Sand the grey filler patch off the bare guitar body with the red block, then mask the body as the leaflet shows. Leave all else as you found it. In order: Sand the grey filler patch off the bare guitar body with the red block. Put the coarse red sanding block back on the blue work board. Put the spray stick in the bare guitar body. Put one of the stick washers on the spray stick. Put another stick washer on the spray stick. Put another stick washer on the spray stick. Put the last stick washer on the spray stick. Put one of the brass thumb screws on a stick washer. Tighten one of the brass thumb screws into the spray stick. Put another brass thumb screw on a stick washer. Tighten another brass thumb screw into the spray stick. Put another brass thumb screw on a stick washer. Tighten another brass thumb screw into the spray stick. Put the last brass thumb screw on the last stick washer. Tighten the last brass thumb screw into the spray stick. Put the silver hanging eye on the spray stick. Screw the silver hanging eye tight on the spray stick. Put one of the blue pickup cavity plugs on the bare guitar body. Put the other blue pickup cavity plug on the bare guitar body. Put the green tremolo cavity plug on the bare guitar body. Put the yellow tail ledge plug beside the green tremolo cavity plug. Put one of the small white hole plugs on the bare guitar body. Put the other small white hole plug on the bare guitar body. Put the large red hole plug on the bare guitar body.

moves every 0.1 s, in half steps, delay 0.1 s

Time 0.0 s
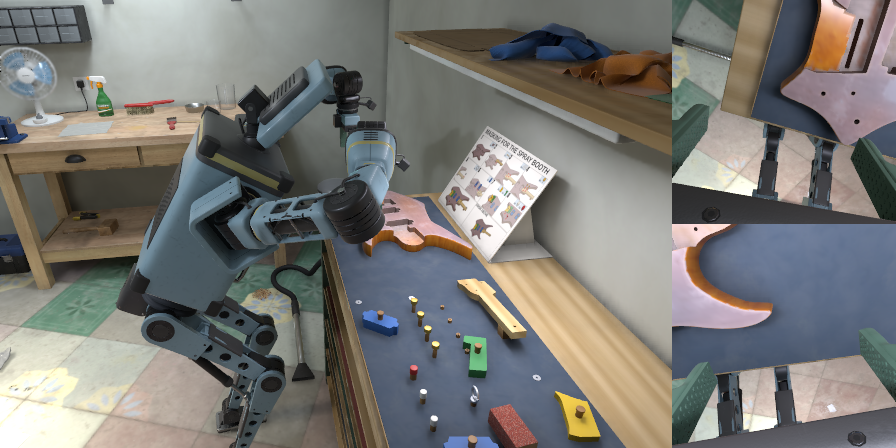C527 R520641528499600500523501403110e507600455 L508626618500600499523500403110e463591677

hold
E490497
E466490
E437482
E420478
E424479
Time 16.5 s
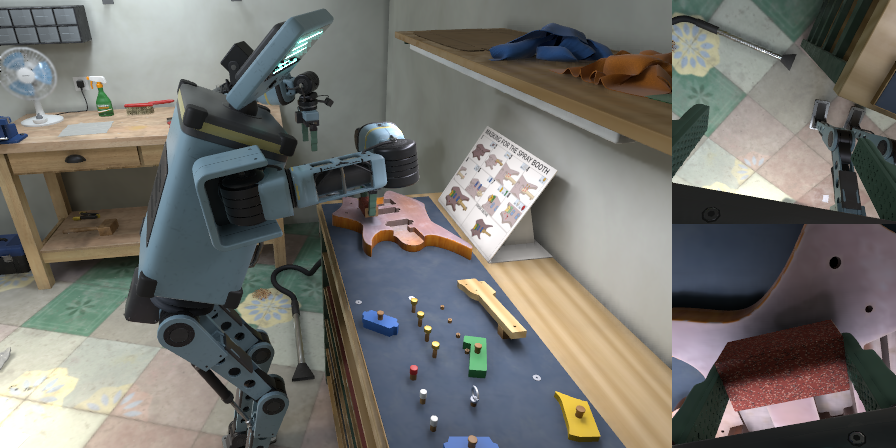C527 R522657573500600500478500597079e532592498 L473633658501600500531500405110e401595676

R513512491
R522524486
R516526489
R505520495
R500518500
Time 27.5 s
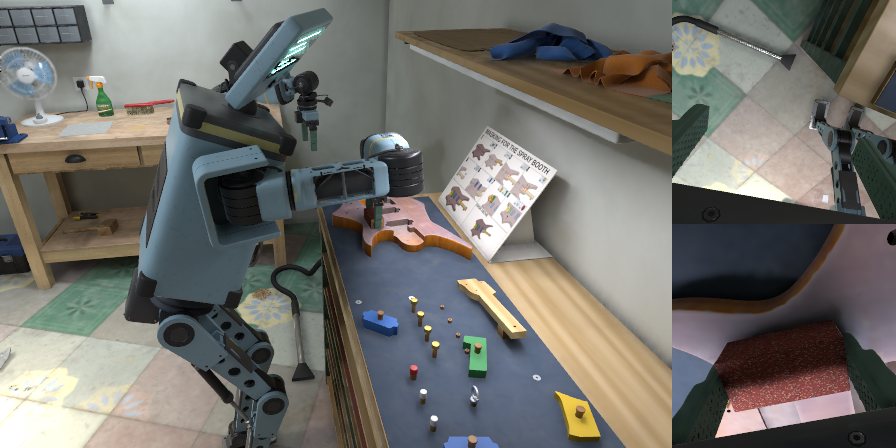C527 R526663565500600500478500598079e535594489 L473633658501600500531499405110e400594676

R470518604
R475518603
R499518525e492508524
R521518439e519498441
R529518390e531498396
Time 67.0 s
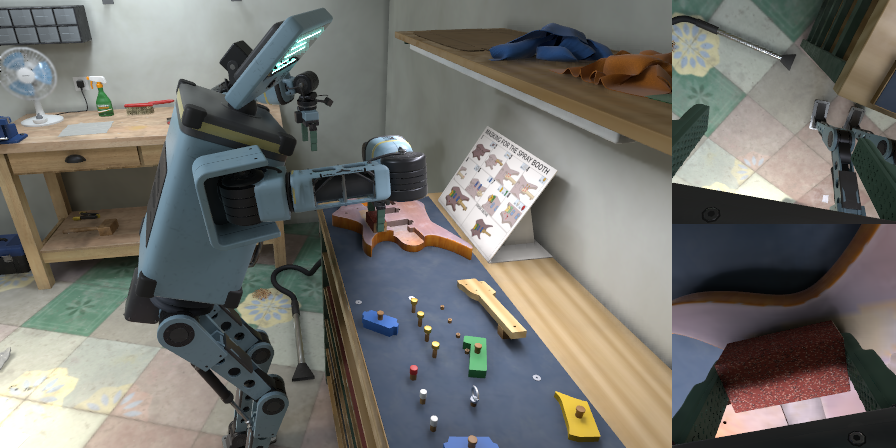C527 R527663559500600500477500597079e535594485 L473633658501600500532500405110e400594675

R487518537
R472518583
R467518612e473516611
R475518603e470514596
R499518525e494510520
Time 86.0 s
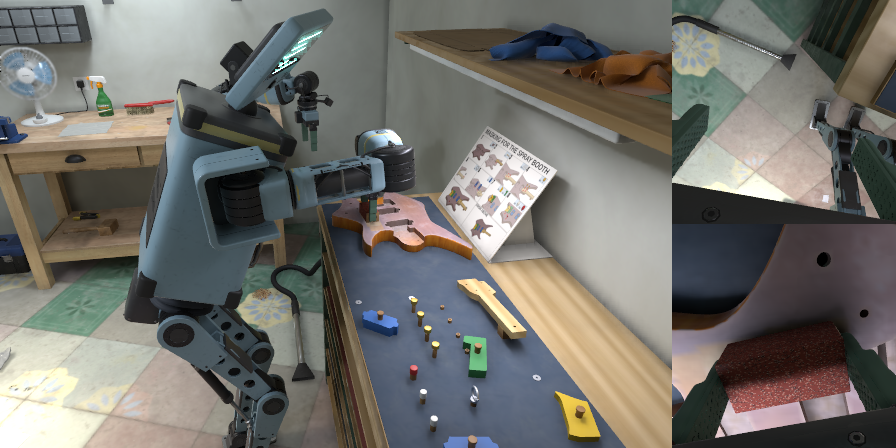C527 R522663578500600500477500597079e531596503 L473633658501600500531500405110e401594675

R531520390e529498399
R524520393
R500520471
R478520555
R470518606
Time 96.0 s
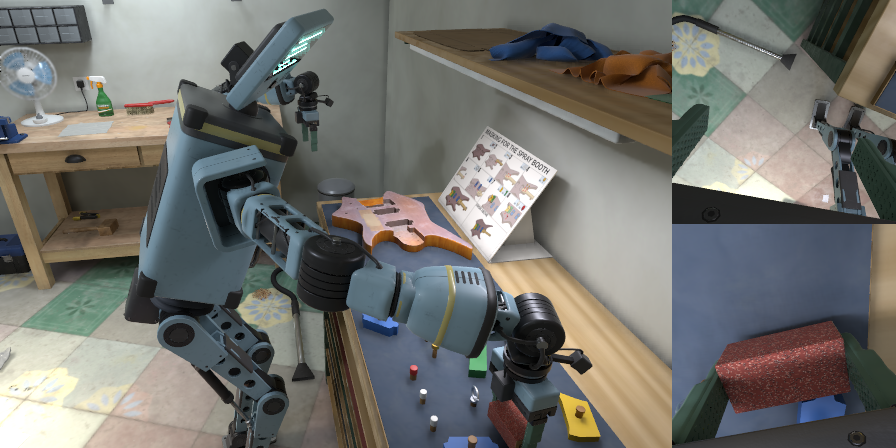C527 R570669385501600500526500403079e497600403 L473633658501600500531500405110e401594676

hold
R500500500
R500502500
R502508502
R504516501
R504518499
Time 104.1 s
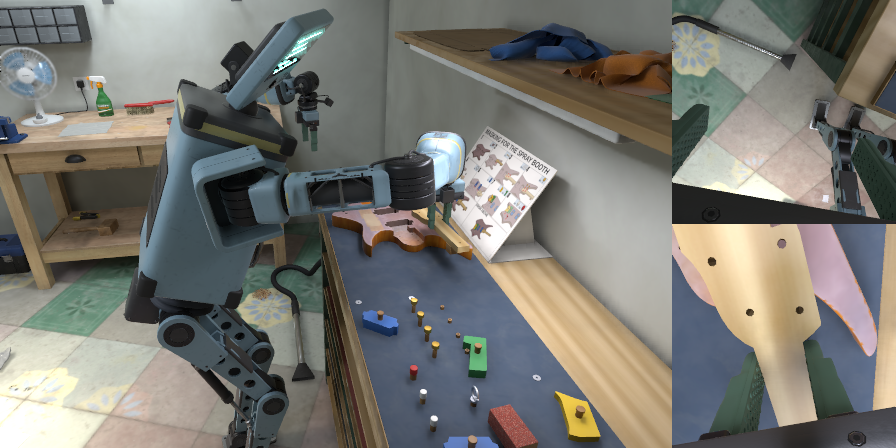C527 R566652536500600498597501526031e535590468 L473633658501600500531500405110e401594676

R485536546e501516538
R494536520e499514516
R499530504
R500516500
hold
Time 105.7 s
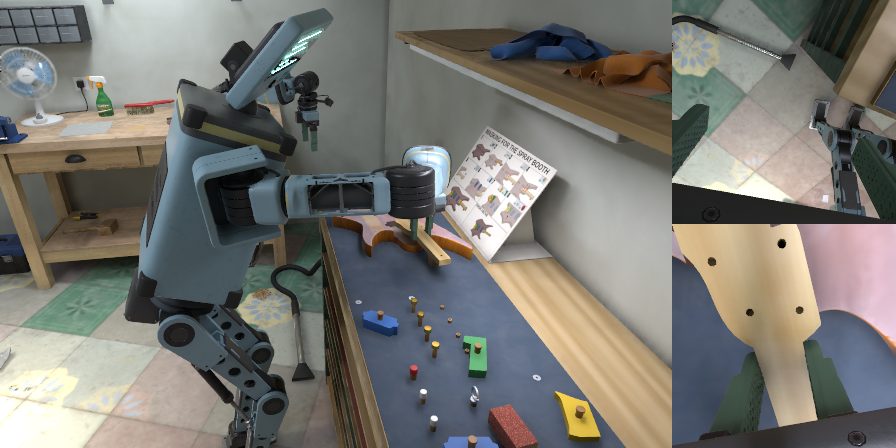C527 R556662536500600501596500528031e535594463 L473633658501600500531500405110e400594675

R500506500
R500506502
R500508500
R500510500
R500512500
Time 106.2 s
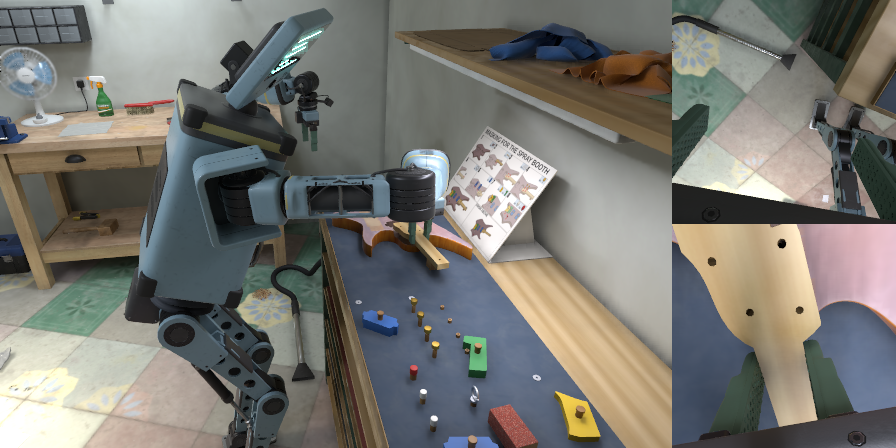C527 R555664534500600501596500528031e535595462 L473633658501600500532500405110e400594675

R500518498
R500522498498500500500
R500524500
R500520500e502502510
R500522500
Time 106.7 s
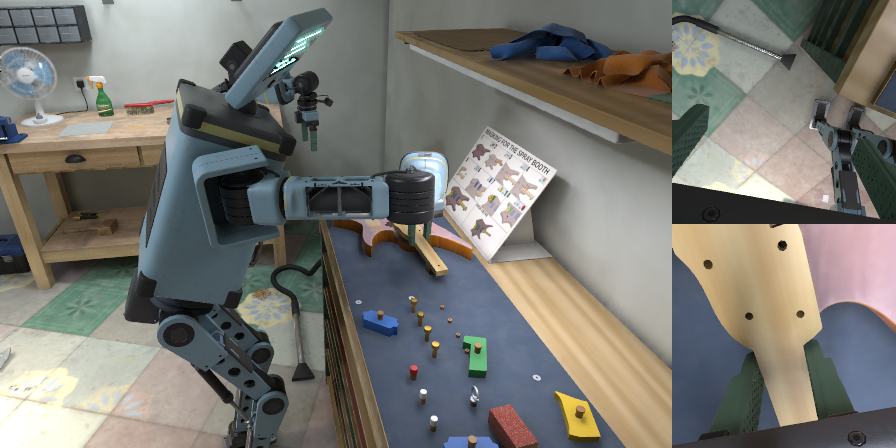C527 R555665534502600502596498528032e535595461 L473633658501600500531500405110e401594675

hold
hold
R500512500
R500504500
R500492500
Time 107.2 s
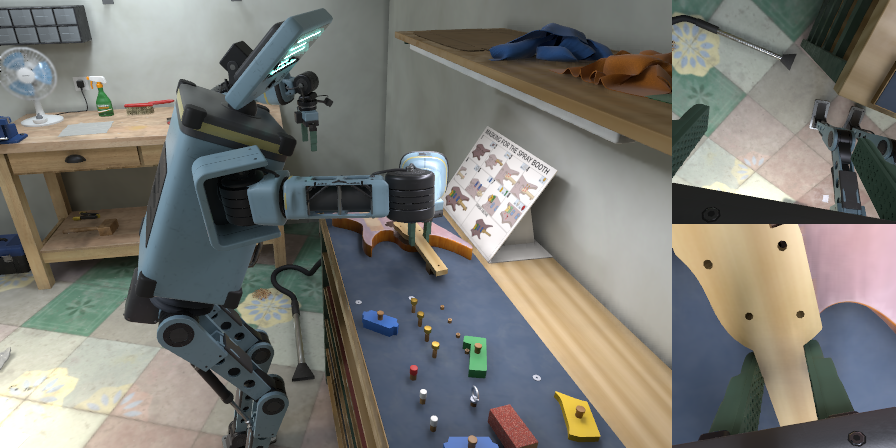C527 R555665534501600502596498528032e535595462 L473633658501600500531500405110e401594675

R500480500
R500472500
R500476498
R500486500
R500494502
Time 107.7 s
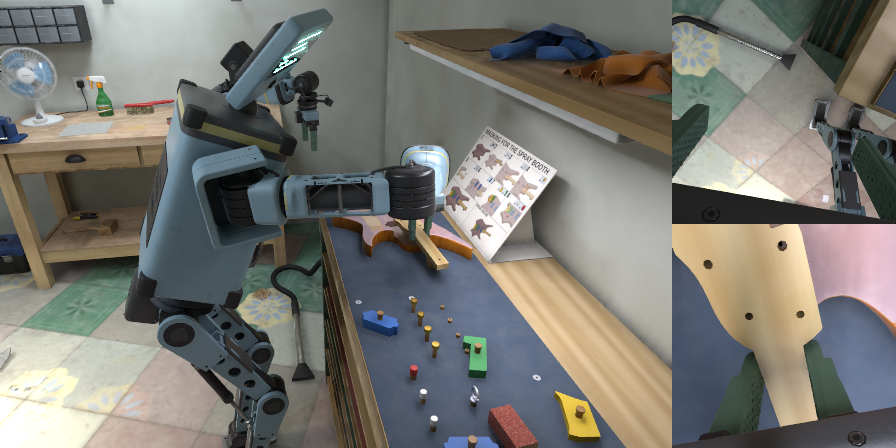C527 R555661534500600501596500528032e535593461 L473633658501600500531500405110e400594675

R506500511
R512500522
R521500537
R527500544
R525500542
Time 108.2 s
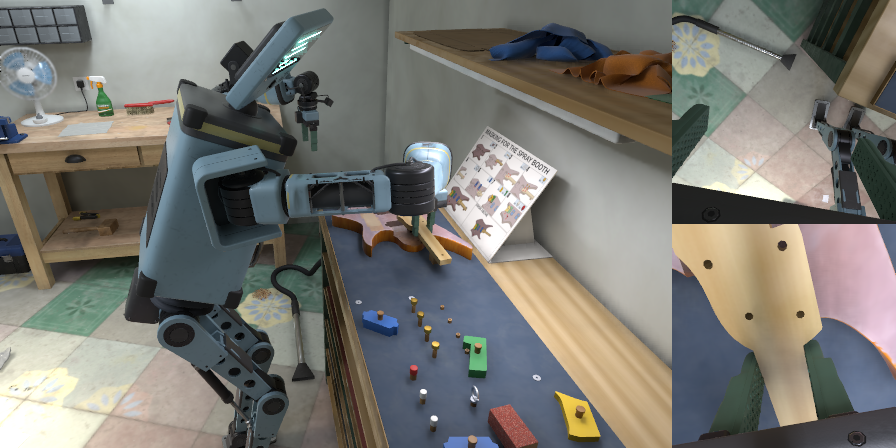C527 R559660540500600501596500528032e536593467 L473633658501600500532500405110e401594675

R519500535e502500540
R513500524e500496529
R509500515
hold
hold
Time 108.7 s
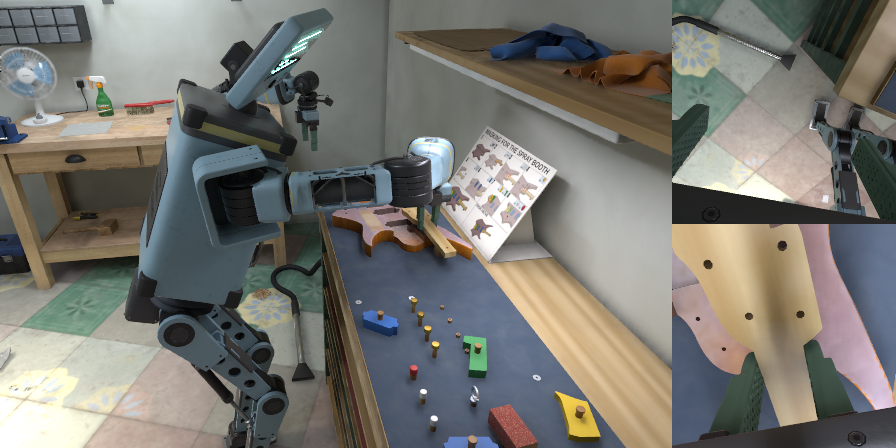C527 R563660547500600501596499528032e536593476 L473633658501600500531500405110e400594675

hold
R500498500
R500498498
R494500491498500500500
R488504478496500499500
R481508465493500497500
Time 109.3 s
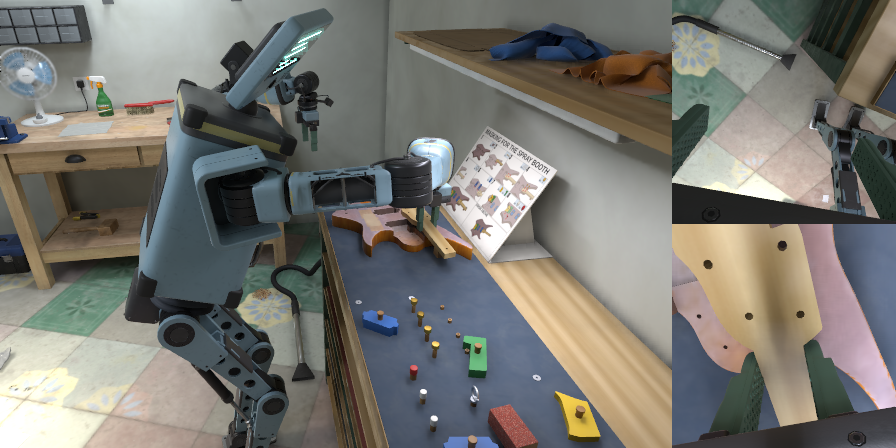C527 R562660546500600500596500528032e536593476 L473633658501600500531500405110e401594675

R475508456491500498500
R472508452490500500500
R475508454490498500500
R484506472
R494506491498500498500
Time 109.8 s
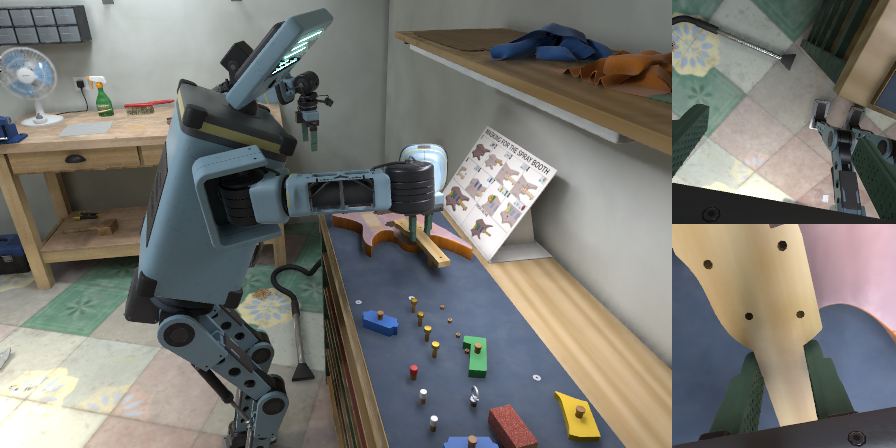C527 R556663535502600493596500529032e536593467 L473633658501600500531500405110e400594675

R500506500
R500508500
R500508500
R500510500e501498504
R500512500
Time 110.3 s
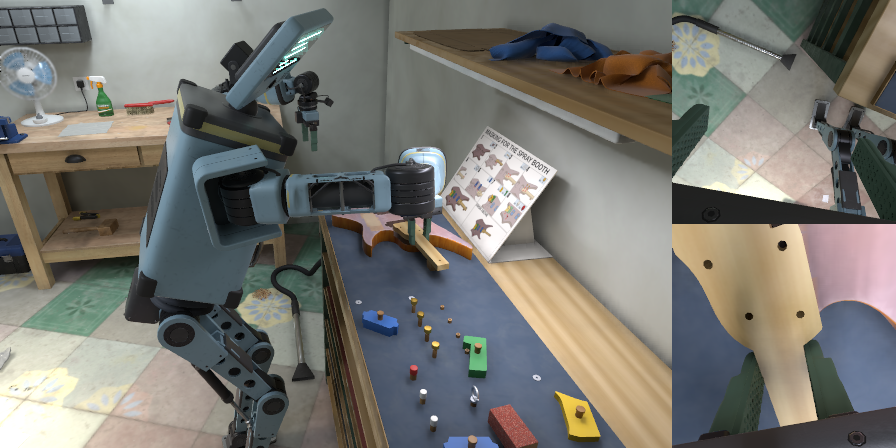C527 R555665534502600492596500529032e536593466 L473633658501600500531500405110e400594675

R500516500
R500520500
R500524500
R500522500
R500522500
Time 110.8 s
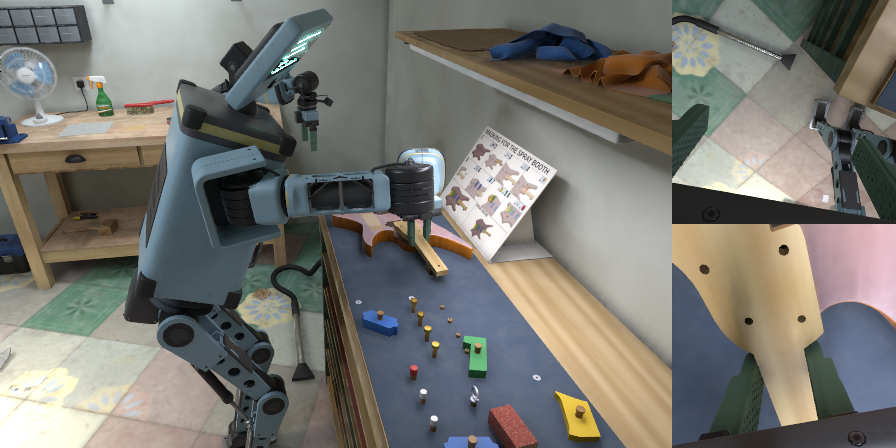C527 R555666534504600493596498529032e536593466 L473633658501600500531500405110e401594675

R500522500
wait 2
R500512500
R500502500
R500492500
R500480500
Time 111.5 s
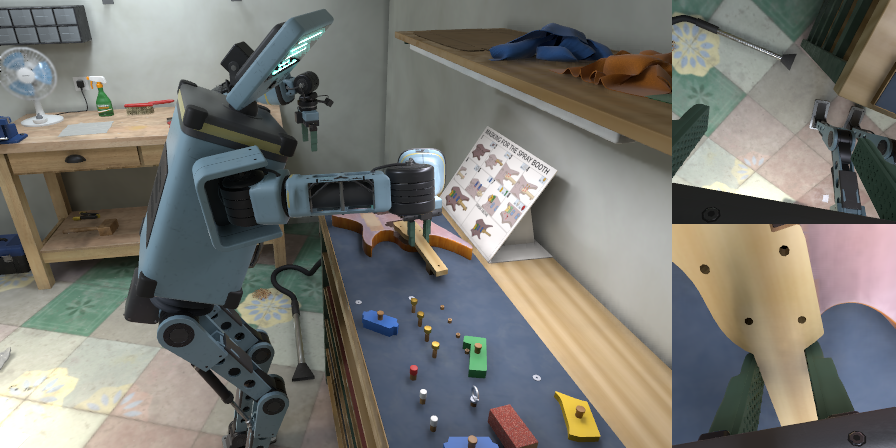C527 R555666534503600492596500529032e536593466 L474633658501600500531500405110e401594676

R500472500
R500474500
R500486500
R500496502
R506500511
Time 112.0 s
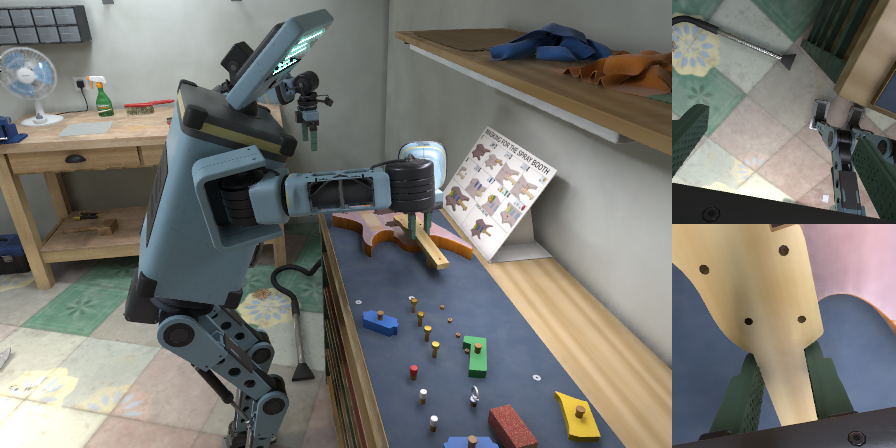C527 R555661534502600492596500529031e535591466 L473633658501600500531500405110e401594676

R512500522
R521500537
R527500544e502502551
R525500542e499500549
R519500533e499504539
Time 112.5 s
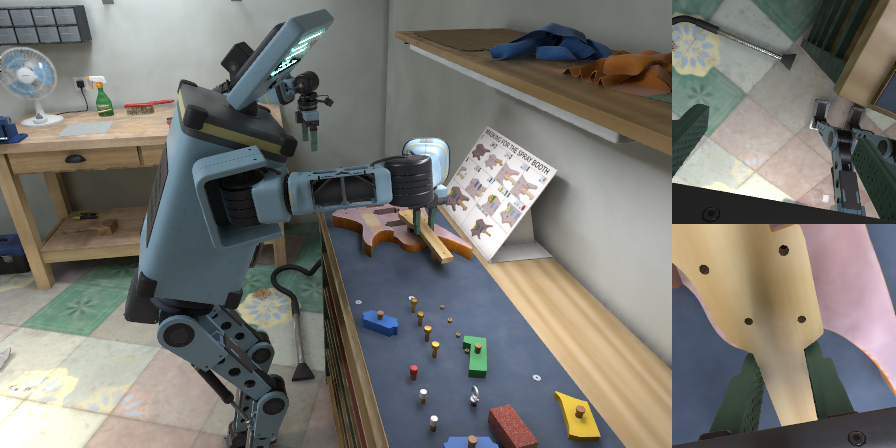C527 R560661542502600492596500529031e536592474 L473633658501600500531500405110e401594676

R513500524e499504527
R509502515e500504518
Re500500508
hold
hold
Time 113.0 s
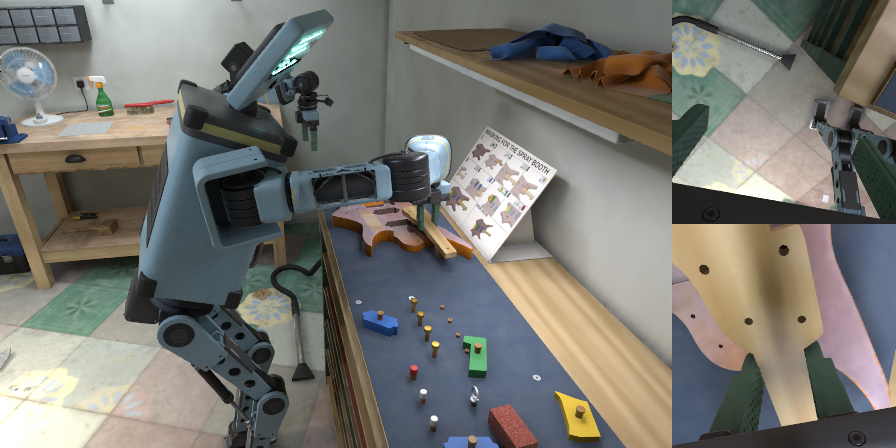C527 R563661547503600492596500529031e536593481 L473633658501600500531500405110e401594676

hold
R494502491498500500500
R488504480496500499500
R481506465493500497500
R473506456491500498500
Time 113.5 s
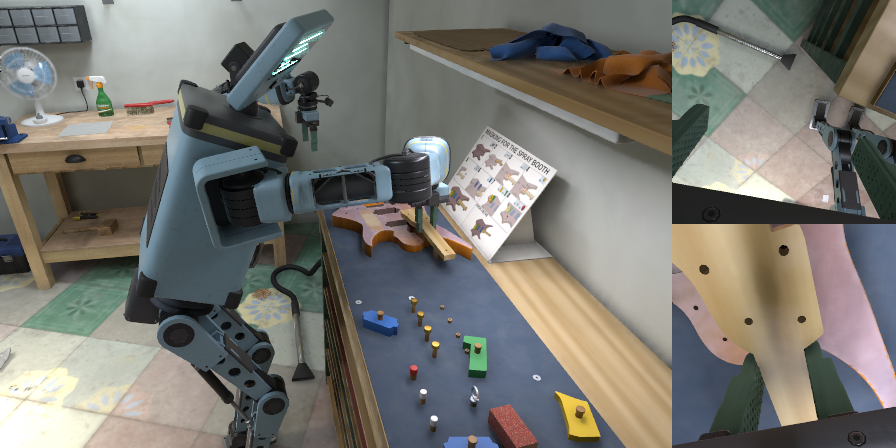C527 R562661545503599490596500529031e536593479 L473633658501600500531500405110e401595676

R472508452489500496500
R475508456489500496500e498490470
R482508473e499492484
R494506491e499496494
R500506500
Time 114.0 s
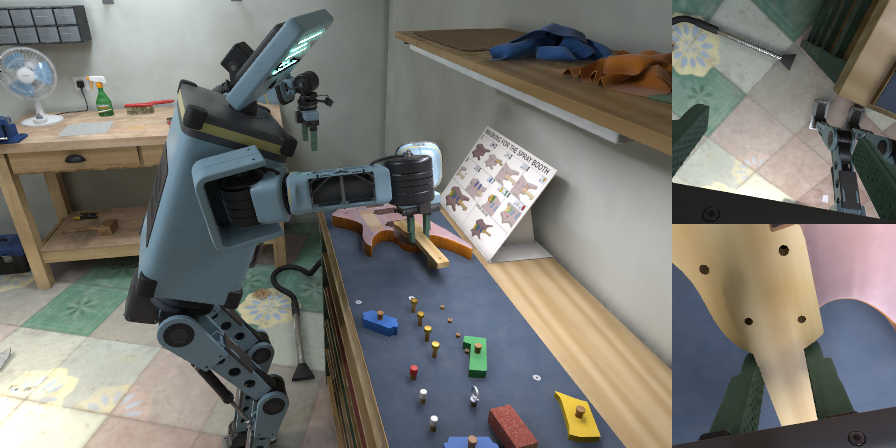C527 R555663534506598483596499529031e536591471 L473633658501600500531500405110e401594676

R500506502
R500510500
R500510500
R500512500
R500516500
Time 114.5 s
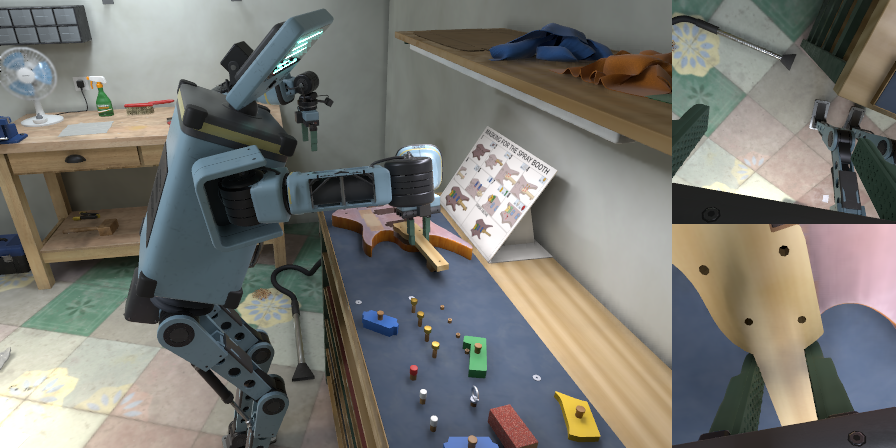C527 R555665534506598483596499529031e536592472 L473633658501600500531500405110e401594676

R500520500
R500522500
R500522500
hold
R500522500
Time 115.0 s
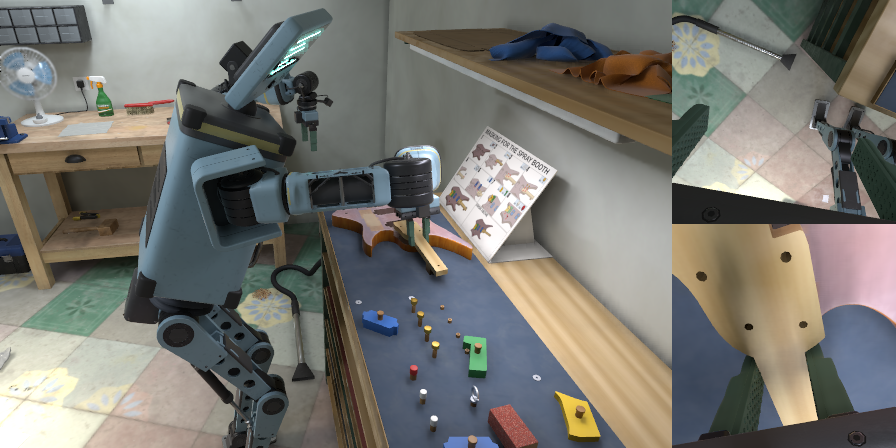C527 R555666534507598483596498528032e536592472 L473633658501600500531500405110e401594675

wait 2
R500516500
R500510500
R500504500
R500496500
R500492500494500499500
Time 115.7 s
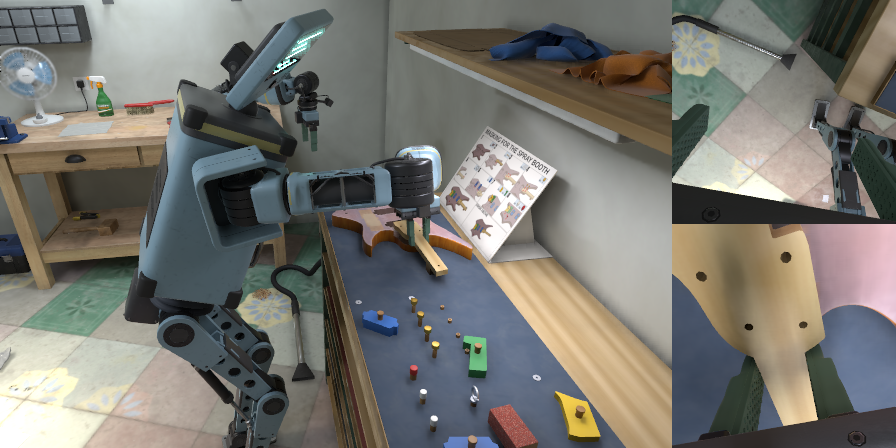C527 R555666534506598483596499529032e536592472 L473633658501600500531500405110e401594676

R498490502489500498500
R496492503489500498500
R498494500491500498500
R498496498494500499500
R500498500496500499500
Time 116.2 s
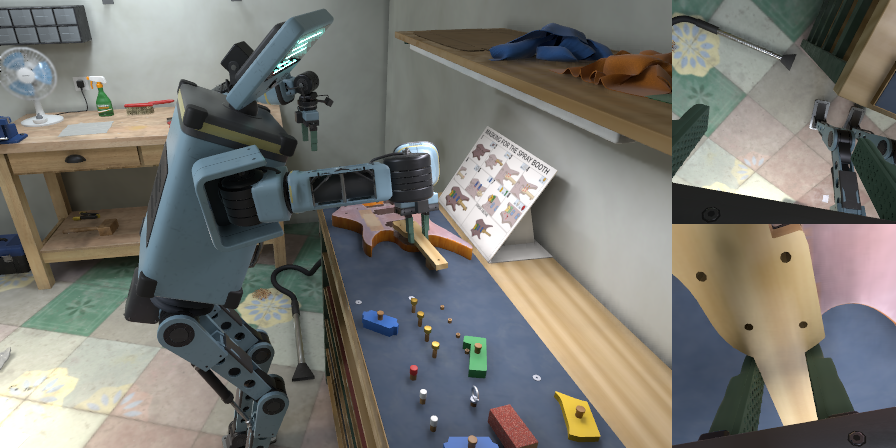C527 R555664534508597475596500529032e536591476 L473633658501600500531500405110e401594676

hold
hold
hold
R498500498497500505500
R498500498496500509500
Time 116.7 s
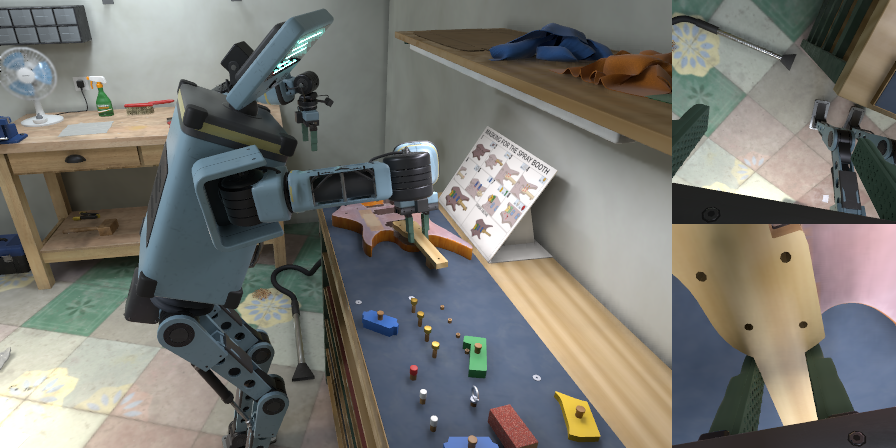C527 R555664534508596474596500529032e536591477 L473633658501600500531500405110e401594676

R500502500
R500504500498500502500
R500506498
R500506498
R500508500
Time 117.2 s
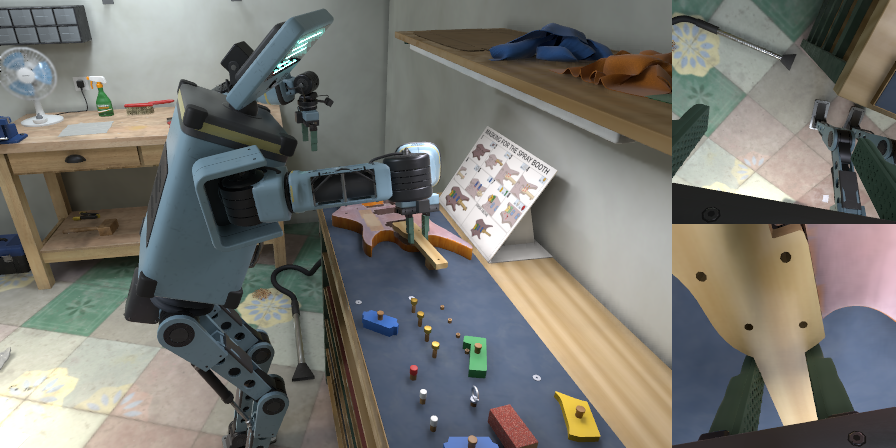C527 R554665534504596472596505529032e536592478 L473633658501600500531500405110e401594676

R500510500
R500512500
R500510500e499496504
R500510500e499496506
R500508502e500504502
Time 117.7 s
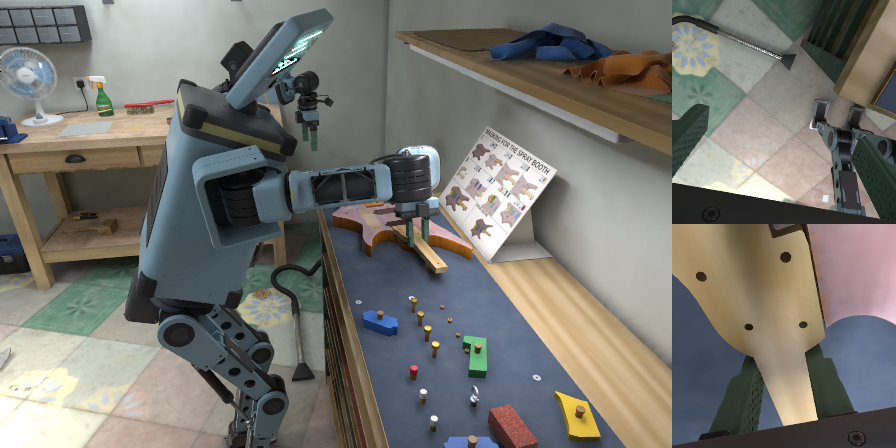C527 R555667534504596472596505529032e536593478 L474633658501600500531500405110e400594675

R498510500e502510498
R500504500e500502500
hold
hold
hold
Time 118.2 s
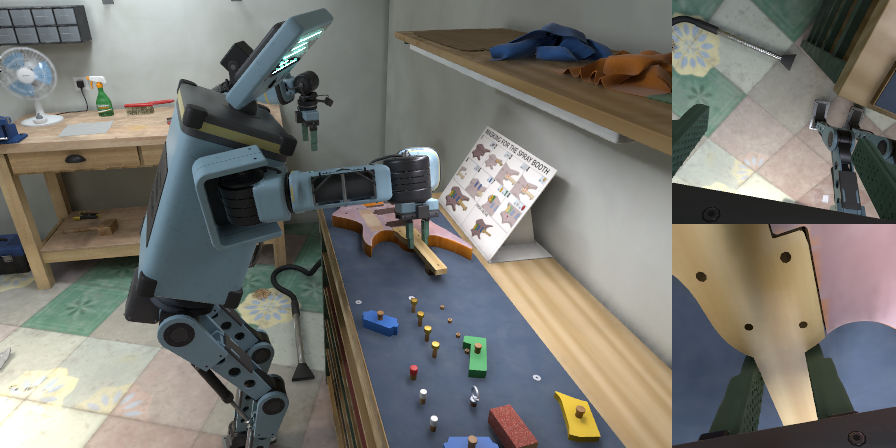C527 R555669534504596472596505529032e536593479 L473633658501600500531500405110e400594675

hold
R500502500500500500512
hold
hold
hold
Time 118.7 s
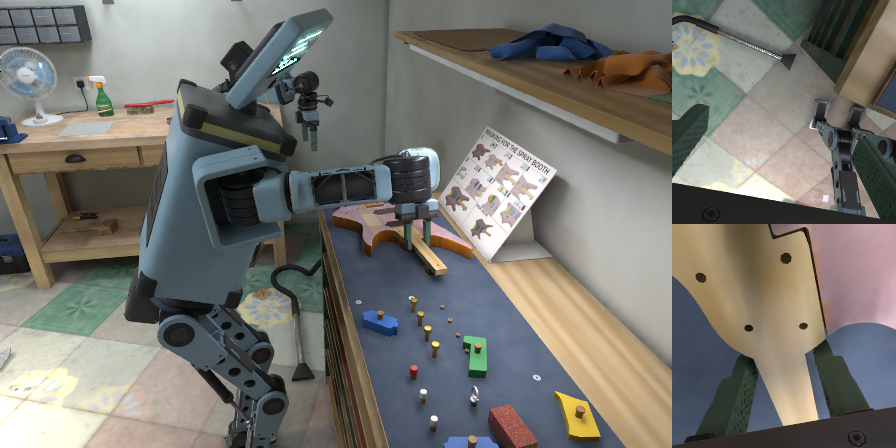C527 R555669534504596472596504529044e536593479 L473633658501600500531500405110e400594675

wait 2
R500478500
R497458496
R484450472504498501500
R471456445509496502500
R463468426513494504500
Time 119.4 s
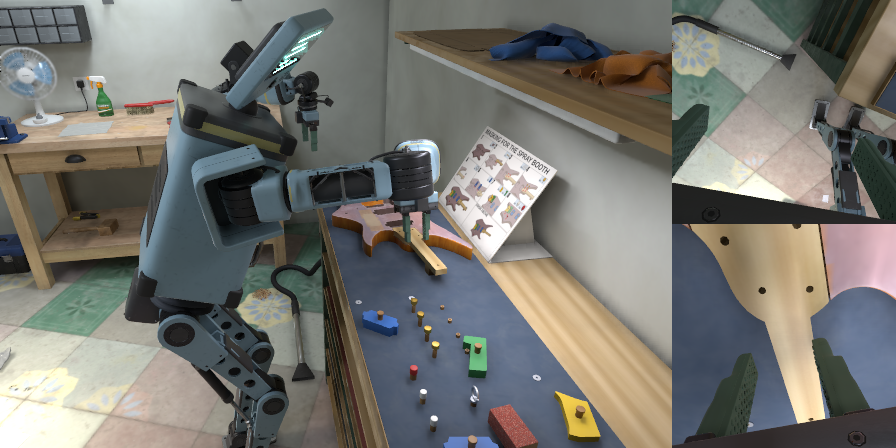C527 R553662532504596473595504530044e536590474 L473633658501600500531499405110e400594675

R457482419515492503500e482486385
R455492417517492505500e472494381
R453494418517492505500
R453494416515492505500
R455492417513492504500
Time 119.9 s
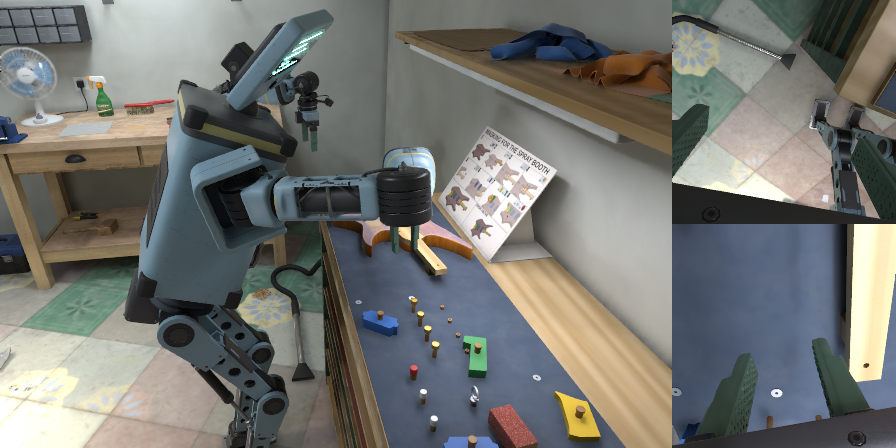C527 R541657511502599488593502536044e529587444 L473633658501600500531499405110e401595676

R461494428513494504500
R469496445511496504500
R478498461507496503500
R487498474
R493498487
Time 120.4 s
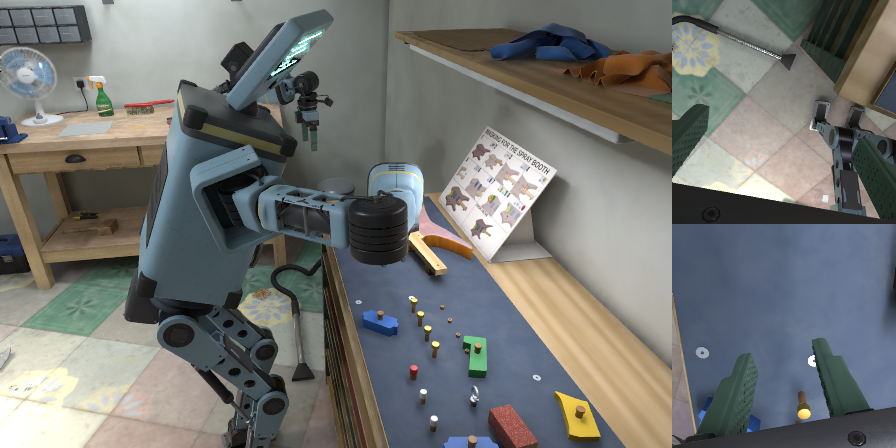C527 R531655493500600500591500542044e516591420 L473633658501600500531500405110e401594676

R497500496500500500500
hold
hold
B496501497
B484503490
B469505481
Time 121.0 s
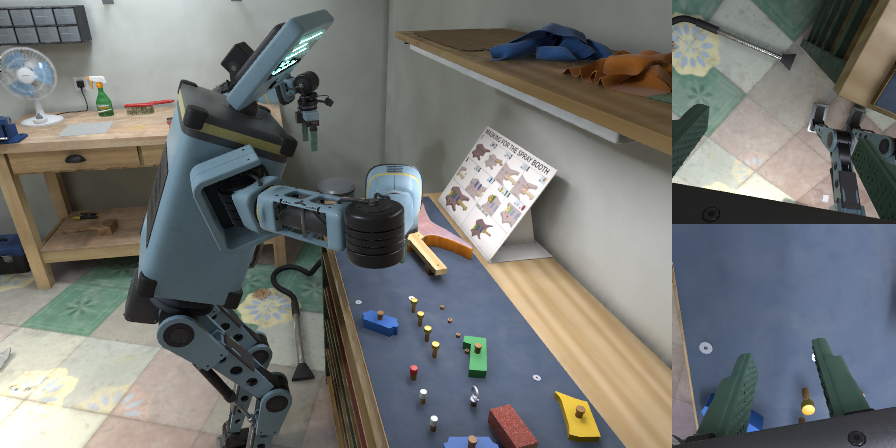C527 R530655492500600500591500542044e514591418 L474633658500600500531500405110e400594676

B460507476
B461507477
B473505484
B489502493
hold
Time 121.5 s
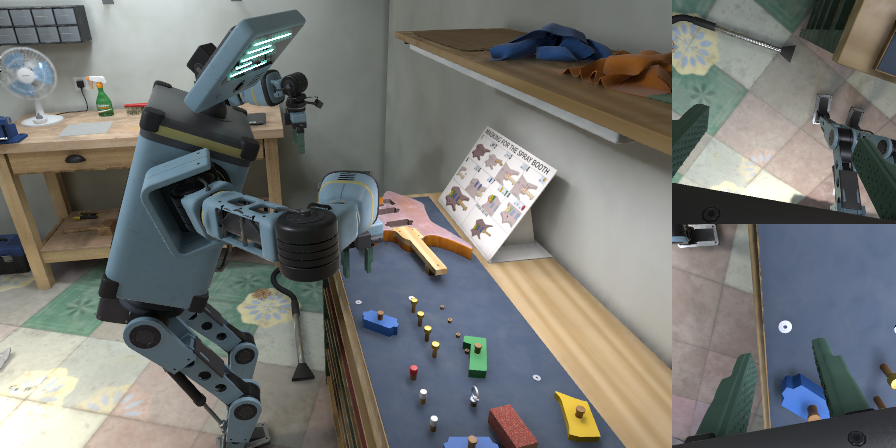C527 R508654481501600500594499535044e488591409 L463633651501600500524500403110e394594674

hold
hold
hold
hold
hold
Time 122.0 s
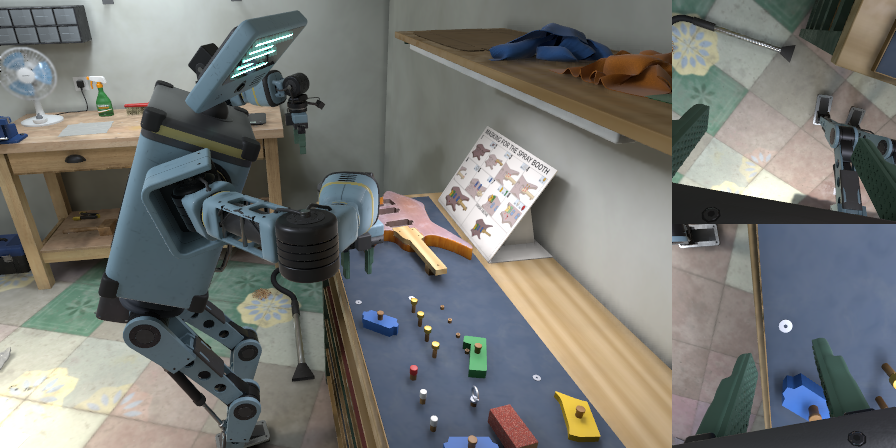C527 R509655481500600500594500535044e488591409 L465633651501600500524500403110e394594674

R502520501500500500480
R502538501
R500548500
R502550501
R502542501
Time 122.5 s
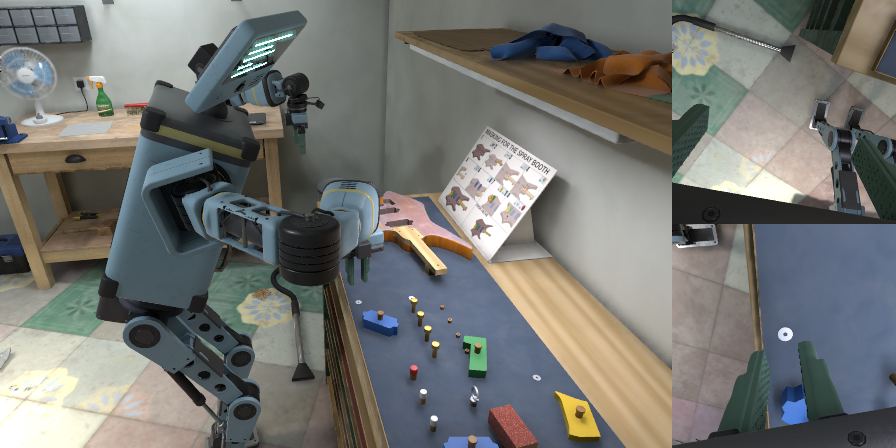C527 R509662482500600500594500535024e489594410 L465633651501600500524500403110e394594674

R501528502
R500512500
hold
hold
hold
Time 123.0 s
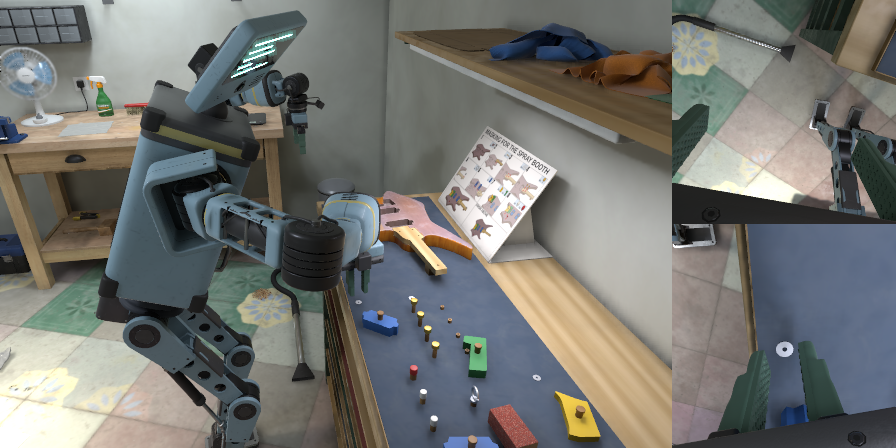C527 R509668482500600500594500535024e490597410 L465633651501600500524500403110e394594674

R501508496501498502500
R504516491
R504524493
R501526498
R500524500
R500516500
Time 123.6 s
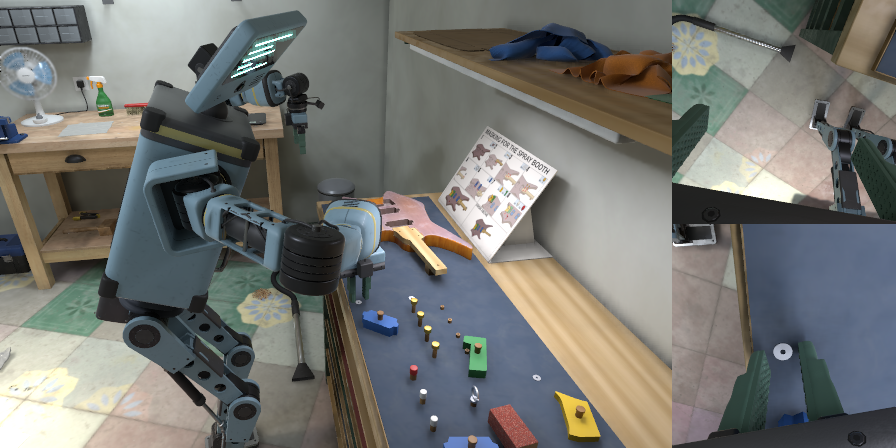C527 R510673480499600500593501536024e489599410 L465633651501600500524500403110e394594674

hold
hold
R500502500500500500476
hold
hold
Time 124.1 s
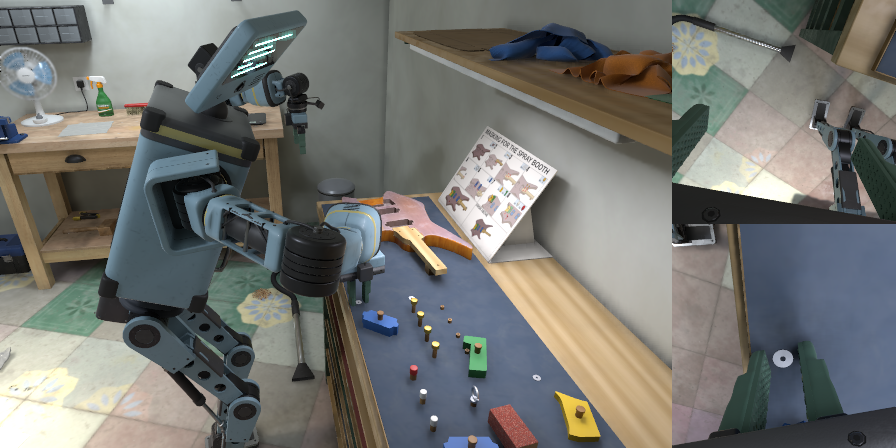C527 R510674480499600500593501536016e489599410 L465633651501600500524500403110e394594674

hold
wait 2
R500480500e496486495
R501456504e497480497
R513440525e515472517
R529440550500500500500e537472544
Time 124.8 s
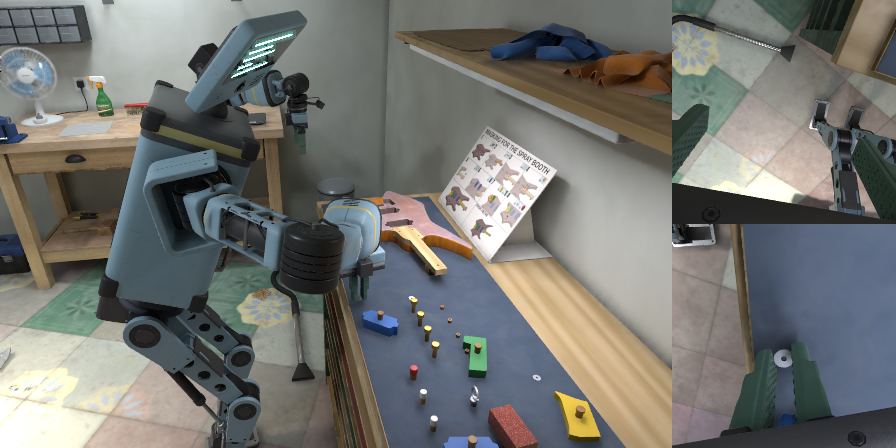C527 R510670481500600500593500536014e489597410 L465633651501600500524500403110e394594674

R541458574e554472566
R547482587
R551496592
R551498592
R551498592
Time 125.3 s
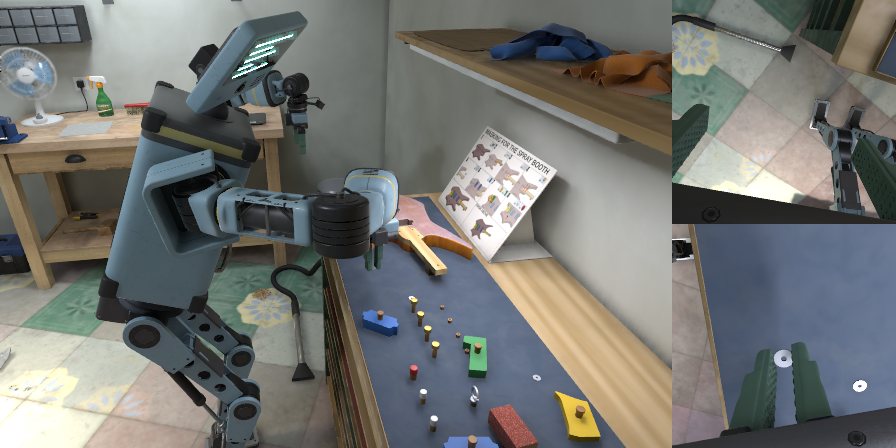C527 R520661497499600499593501536014e502592428 L465633651501600500524500403110e394595674

R551498592502500499500
R550498590e530502591
R552500589e524502595
R552498589e517500597
R550500590
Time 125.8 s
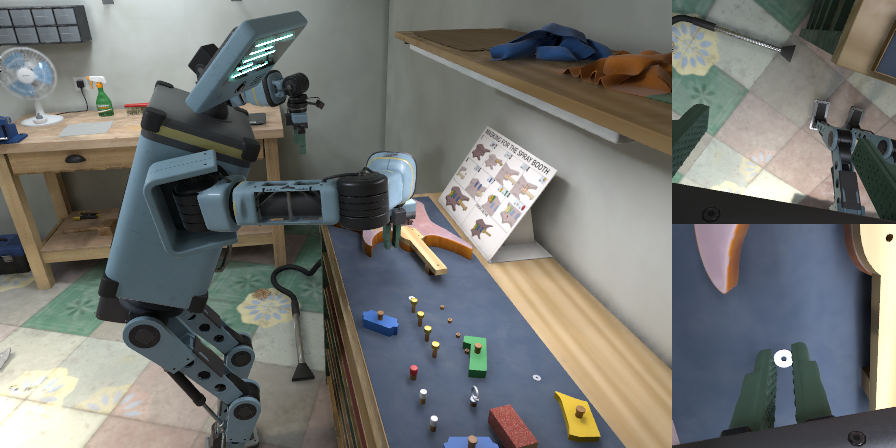C527 R536661524499600500593501536014e512592453 L465633651501600500524500403110e394595674

R550496590502502499500
R549502586
R544498575
R533500559
R524500541
